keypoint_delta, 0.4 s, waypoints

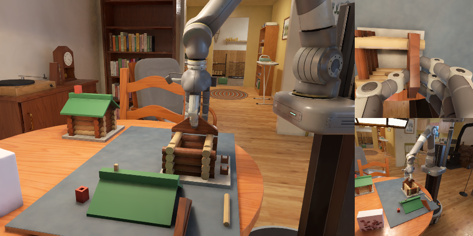R 65 239 839, 1 100 7, 19 -7 98, 11, tips 0 -18 175, 30 16 178, 0 16 178, -30 16 178. Base. Camera 404, 0 27 96, 100 -2 0

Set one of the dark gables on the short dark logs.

R500506500498501495500501504t500498500i500502500m500502500r500502500 B500500500
